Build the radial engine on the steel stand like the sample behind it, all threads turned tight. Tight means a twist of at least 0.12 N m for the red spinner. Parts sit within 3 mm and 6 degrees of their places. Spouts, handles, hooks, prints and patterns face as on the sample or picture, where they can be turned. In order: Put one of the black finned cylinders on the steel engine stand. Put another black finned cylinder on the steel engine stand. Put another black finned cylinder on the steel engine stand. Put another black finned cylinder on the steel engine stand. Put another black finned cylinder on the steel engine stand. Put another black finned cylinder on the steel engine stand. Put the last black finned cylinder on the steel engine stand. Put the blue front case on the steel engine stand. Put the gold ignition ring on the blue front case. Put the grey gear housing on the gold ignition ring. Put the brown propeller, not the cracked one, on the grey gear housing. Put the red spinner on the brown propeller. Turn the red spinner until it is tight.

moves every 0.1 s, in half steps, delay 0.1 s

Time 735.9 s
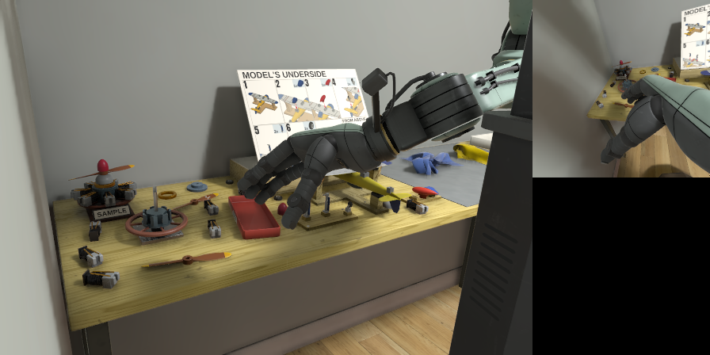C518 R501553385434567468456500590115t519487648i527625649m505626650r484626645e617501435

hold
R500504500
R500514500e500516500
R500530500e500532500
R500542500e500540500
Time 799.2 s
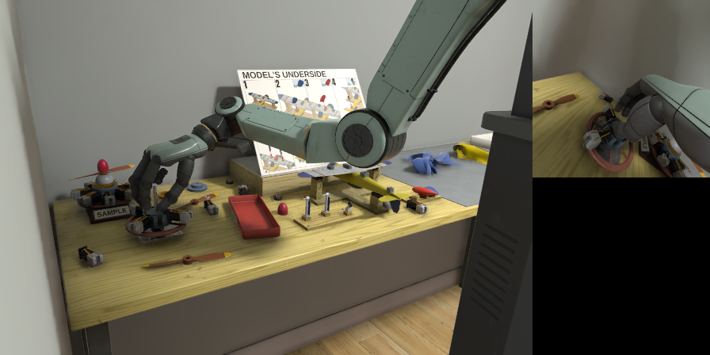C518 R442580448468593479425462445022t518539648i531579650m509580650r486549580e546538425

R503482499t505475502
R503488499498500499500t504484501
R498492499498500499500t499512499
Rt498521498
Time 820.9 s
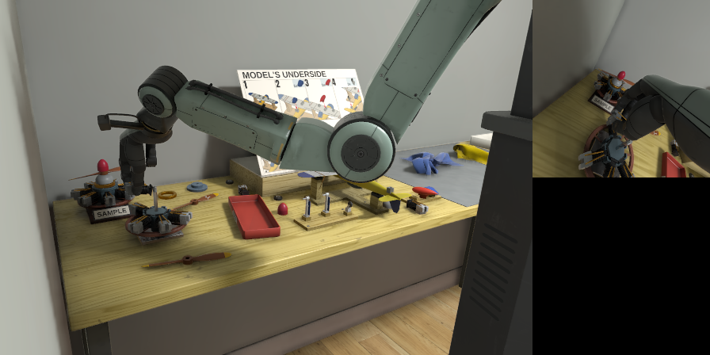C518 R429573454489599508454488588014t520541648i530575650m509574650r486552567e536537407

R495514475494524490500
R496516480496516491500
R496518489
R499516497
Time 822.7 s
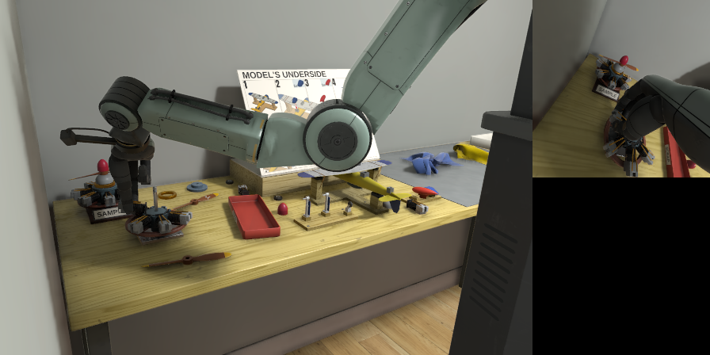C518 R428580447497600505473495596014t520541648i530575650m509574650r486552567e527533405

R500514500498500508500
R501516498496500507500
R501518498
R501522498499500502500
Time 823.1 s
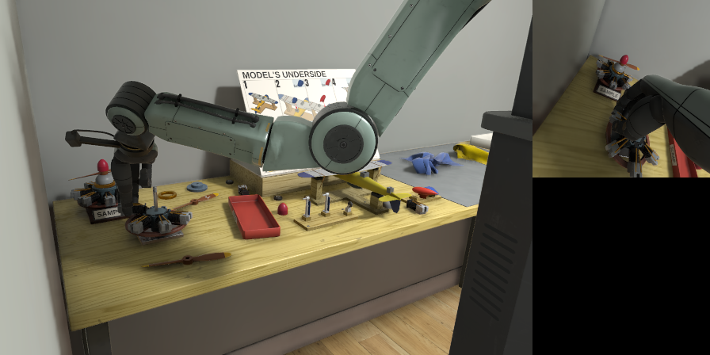C518 R427582447492600503473495596014t520540648i531574650m508573649r486552567e529534405

R501522498
R503522499t505536485m499483493
R503524499
R503526499
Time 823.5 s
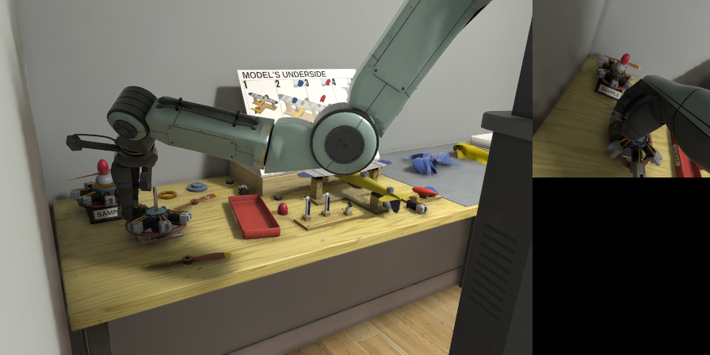C518 R427584447491600504473494596014t520540649i532574650m508573648r486552567e529534405

R503526499
R503526499
R503528499
R503528499500500496500m499484494
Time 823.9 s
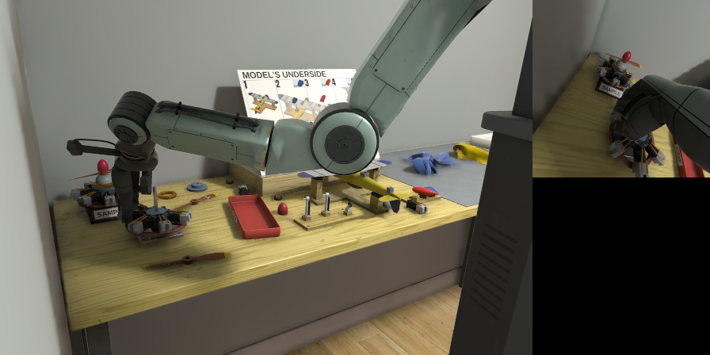C518 R427585447491600504473494596014t520539649i532574650m508573648r486552567e529534405

R501526498502500487500t504537484i496483493
R501522498503502486500
R501518498502502487500
R503514499501500489500
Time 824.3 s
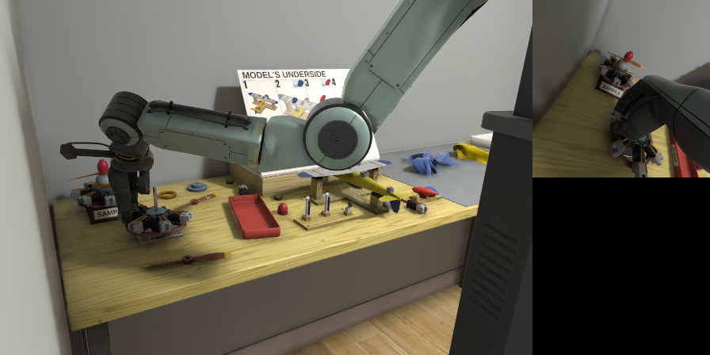C518 R427586447498600506473494596014t519540648i530574650m508573648r486552567e526532405

R503512499500500491500
hold
R504512500
hold
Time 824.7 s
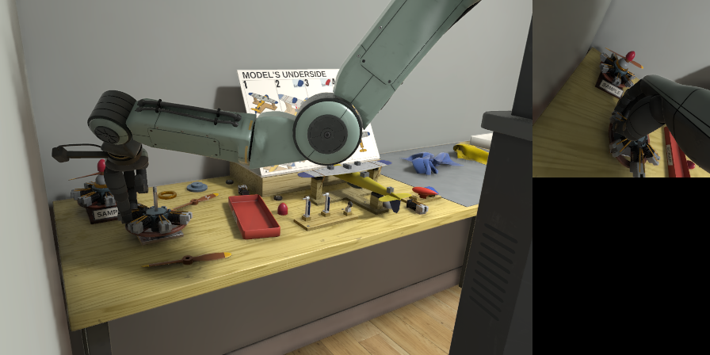C518 R427586447503600507473494596014t519540648i530574650m508573649r486552567e523531405

hold
R500500500500500500500
hold
hold
R500502500
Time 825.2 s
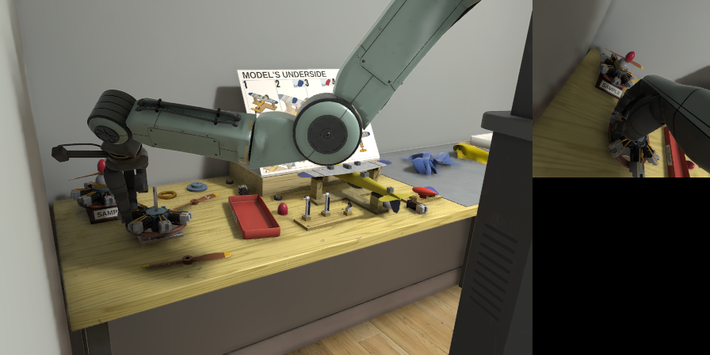C518 R427585447504600507473494596015t519540648i530574650m508573649r486552567e523531405

R500500500
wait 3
Rt503526490i499487496m500488495
Rt501508498i500496499m500496499
Rt500499500i500501500m499500500
Rm500501500
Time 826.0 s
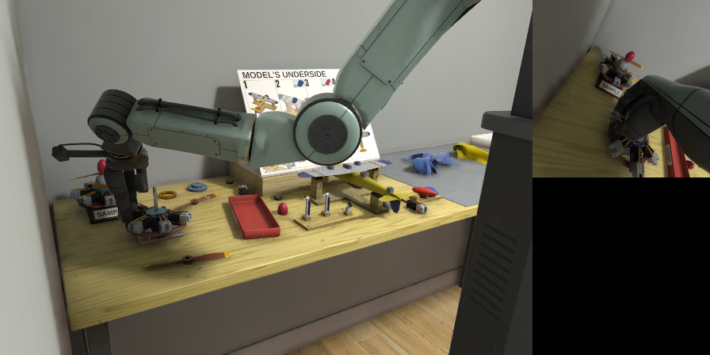C518 R427585447503600507473494596016t519539649i530575650m508574649r486552567e523531405

Ri499501500
Rt500500499m500501500
Rt500497500i500503500m500503500
Rt500494500i500505500m500505500r500498504
Rt501495500i501504500m500505500r500497507
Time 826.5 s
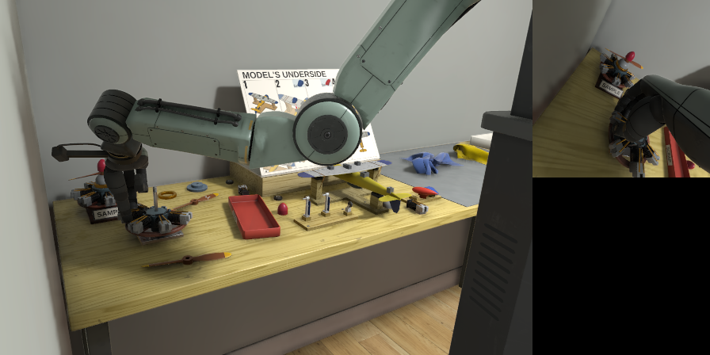C518 R427585447503600507473494596021t519537648i530577650m508576649r486552567e523531405

Rt501498500i501501500m500502500r500497508
Ri501498500m500499500r500499507
Rr500500505
Ri500499500r500500503
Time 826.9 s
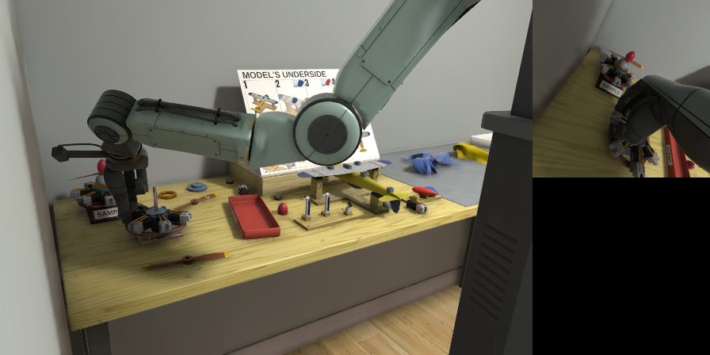C518 R427585447503600507473494596028t519532649i531580650m508580649r486548576e523531405

R502496501r500500502
R504492500
R506484501506500505500
R508478502512500513500
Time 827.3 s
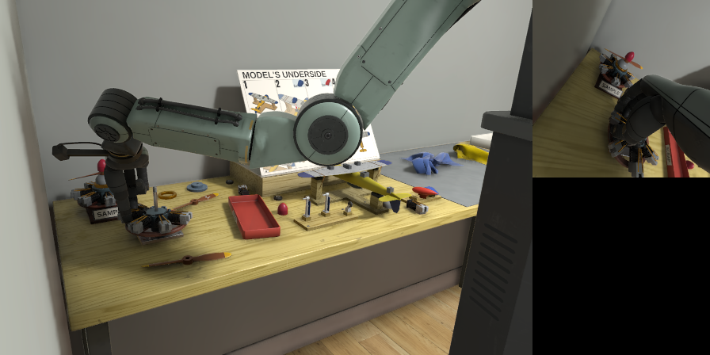C518 R427585447503600507473494596027t519533649i531579650m508579649r486548579e523531405

R513476506516500517500
R518478509519500521500
R521482513520502523500
R523486516520502523500
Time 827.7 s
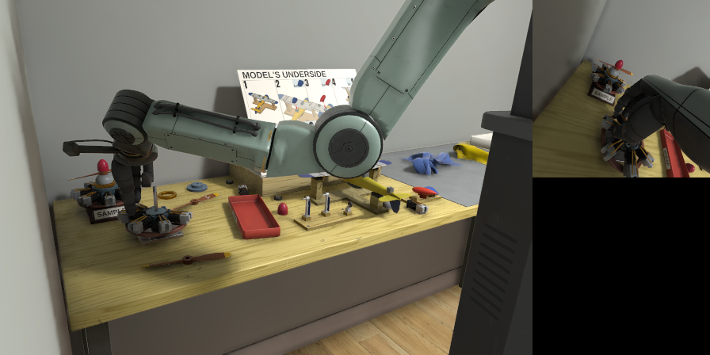C518 R429580448493598517474482595027t519533649i531579650m508579649r486548579e532536403

R524490519518500518500
R524496519515500514500
R519500516509500509500
R513502511
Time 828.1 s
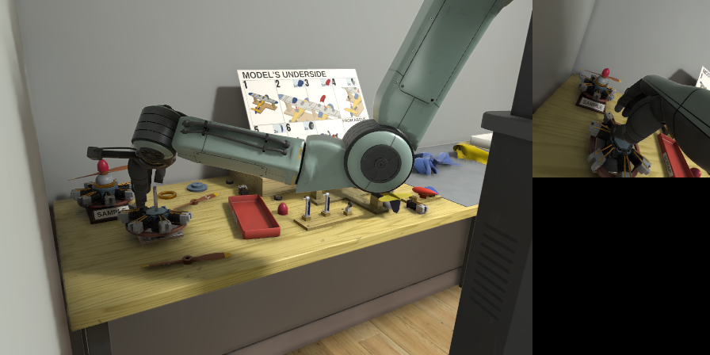C518 R434577453478592531479464591027t519533649i531579650m508579649r486548579e543541401

R505502507502500501500
hold
hold
hold
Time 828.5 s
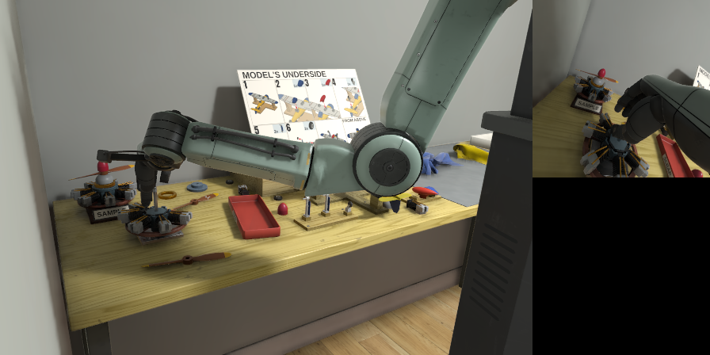C518 R435577455476591533479462590027t519533649i531579650m508579649r486548579e545541401

hold
R501504498
R501506498
R500508500
R500510500499500502500
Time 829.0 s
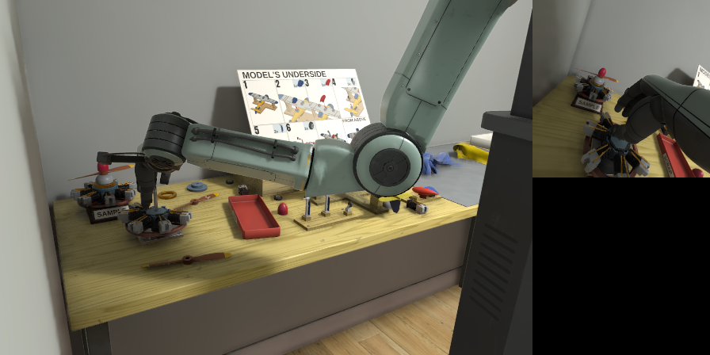C518 R435578454476591533479462590027t519533649i531579650m508579649r486548579e545541401

R501512498
R501514498
R499516497
R498518499498500499500
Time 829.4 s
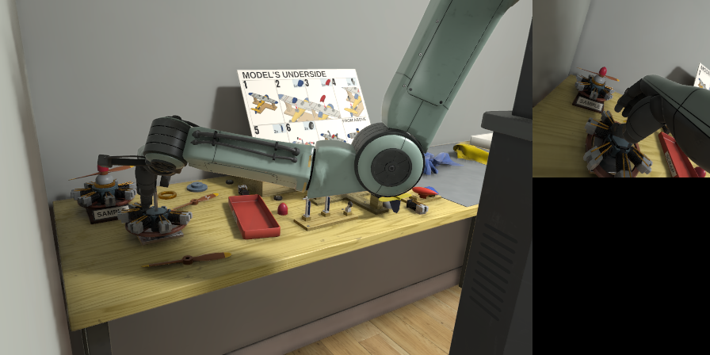C518 R435579454475591532480462590023t520537648i531579650m508579649r486548579e545541401

R500522500497500501500t500494502
R499524502
R502524501t500489503
R501524503t500487503
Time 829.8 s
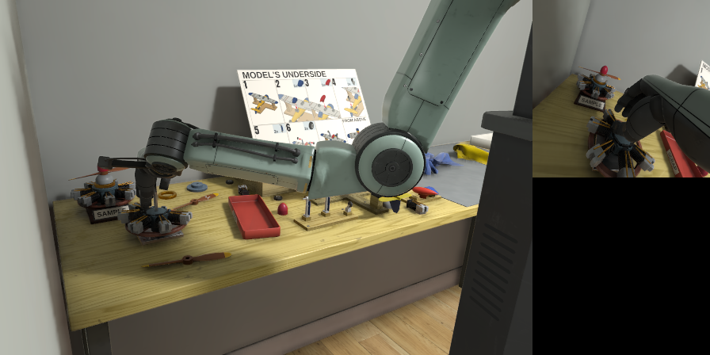C518 R435580453474591531480463591019t520541647i531579650m508579649r486548579e546541401

R499524502t500485504
R499520502t499483504
R501512503t499482504
R501504503t500481503
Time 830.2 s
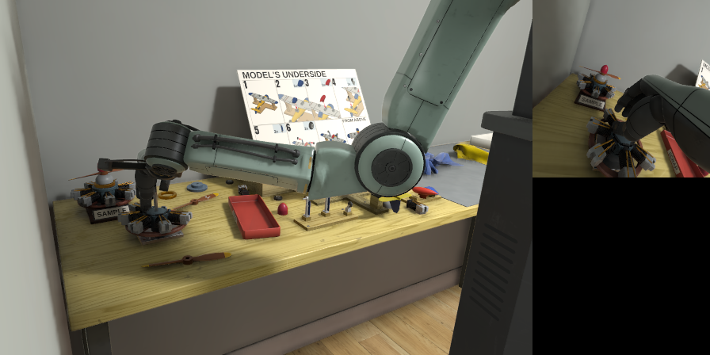C518 R435581453474591531480463591019t520540648i531579650m508579649r486548579e545541401

R503492504t500481503
R503482504t499482502
R503482504
R501484503t499500500
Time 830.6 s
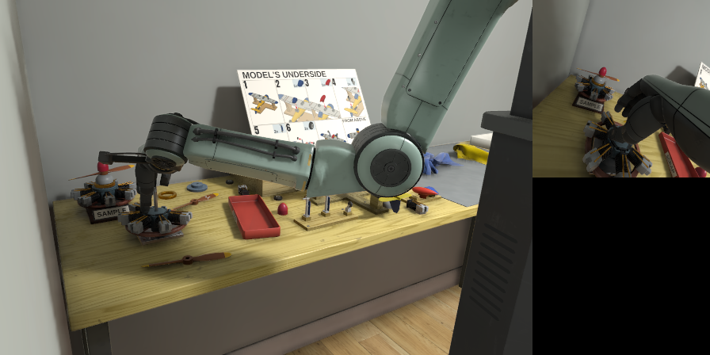C518 R435579454474592531480464591036t520524651i531579650m508579649r486548579e546542402

Rt500510499
Rt500512498
R500500500
Rt500504499
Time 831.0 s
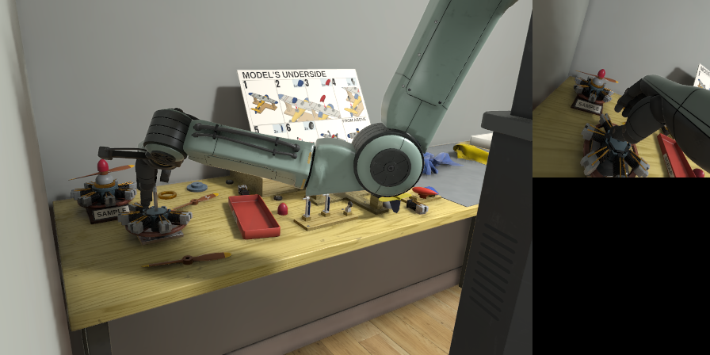C518 R435577455475592531480463591031t519529650i531579650m508579649r486548579e546542402

hold
hold
R502490501
R503478499501500498500
R504460496503502495500
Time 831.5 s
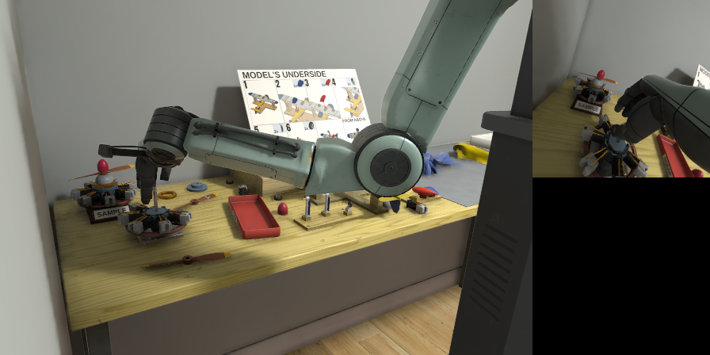C518 R435575455475592531480463591027t519532649i531579650m508579649r486548579e546542402

R507446495502502492500
R515450492504502488500
R521468488506504483500
R521504488504504482500
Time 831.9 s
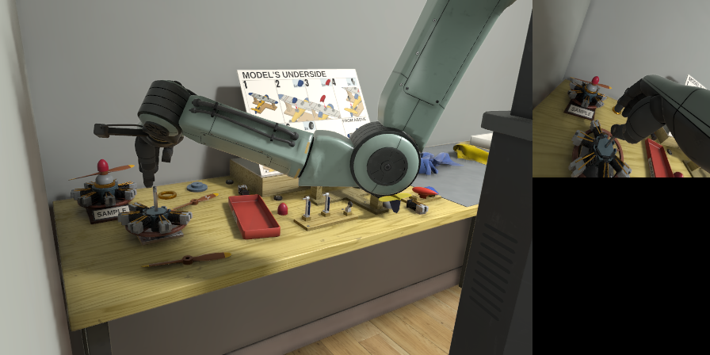C518 R438566454480592533479463590027t519533649i531579650m508579649r486548579e544541401

R519536489504504484500
R512556495504502488500
R505558498503500495500
R503544499501500498500
